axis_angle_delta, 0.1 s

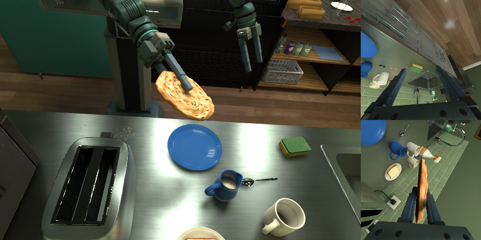R 725 287 1241, 74 57 -34, -1 52 85, 20. L 415 573 1123, 37 41 -84, -74 67 -1, 80. Camera 1099 245 1569, -65 8 -76, 1 100 10

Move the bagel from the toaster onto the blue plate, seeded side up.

right position: -2.4 2.7 0.0; rotation: 0.73 0.62 0.27 9.3; gripper: 1.8
left position: 0.0 0.0 0.0
